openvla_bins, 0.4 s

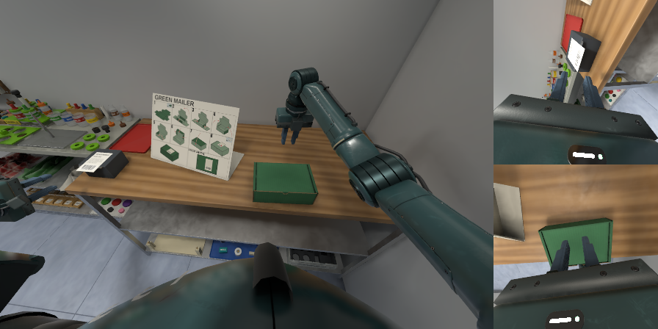R 151 -87 609, 0 65 76, 100 -2 2, 25. L -640 59 540, 0 -37 93, -1 93 37, 30. Base. Head 6 44. Camera 555, 0 -72 -69

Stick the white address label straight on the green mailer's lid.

128 128 128 128 128 128 57 128 128 128 128 128 128 71 121 162 112 128 128
